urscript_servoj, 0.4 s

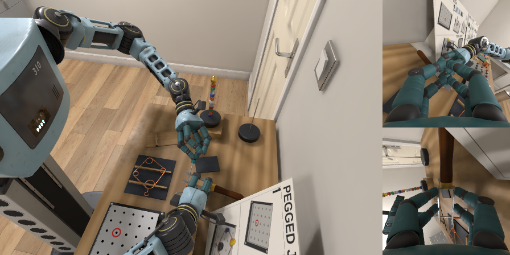R joints 25 46 -45 101 -89 39 -51, 495 -68 52, 32 80 -50, -19 -46 -86, 24, tips 18 -20 130, 19 20 130, -19 20 130, -19 -21 130. L joints 49 49 -74 104 -44 22 -142, 482 -4 130, 26 -94 -24, -82 -34 45, 0, tips 18 6 130, 19 -7 130, -19 -5 130, -19 8 130. Torso joints 705. Base. Camera 458 -400 699, 1 65 -76, 100 0 1
servoj([0.4321, 0.7989, -0.7907, 1.7665, -1.5457, 0.6885, -0.8853]) # right
rq_move(199) # right
set_thumb([0.018, -0.020, 0.130]) # right
set_index([0.019, 0.020, 0.130]) # right
set_middle([-0.019, 0.020, 0.130]) # right
set_ring([-0.019, -0.021, 0.130]) # right
servoj([0.8497, 0.8575, -1.2905, 1.8096, -0.7739, 0.3766, -2.4753]) # left
rq_move(255) # left
set_thumb([0.018, 0.006, 0.130]) # left
set_index([0.019, -0.007, 0.130]) # left
set_middle([-0.019, -0.005, 0.130]) # left
set_ring([-0.019, 0.008, 0.130]) # left
set_torso([0.705])
set_base([0.000, 0.000, 0.0000])

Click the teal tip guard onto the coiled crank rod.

servoj([0.4256, 0.7968, -0.7894, 1.7675, -1.5468, 0.6768, -0.8940]) # right
rq_move(233) # right
set_thumb([0.018, 0.006, 0.118]) # right
set_index([0.020, -0.021, 0.105]) # right
set_middle([-0.018, -0.020, 0.106]) # right
set_ring([-0.018, 0.022, 0.102]) # right
servoj([0.8541, 0.8674, -1.2850, 1.8176, -0.7713, 0.3810, -2.4692]) # left
set_thumb([0.018, 0.004, 0.129]) # left
set_index([0.019, -0.003, 0.129]) # left
set_middle([-0.019, -0.002, 0.129]) # left
set_ring([-0.019, 0.005, 0.129]) # left
set_base([0.000, 0.000, 0.0004])
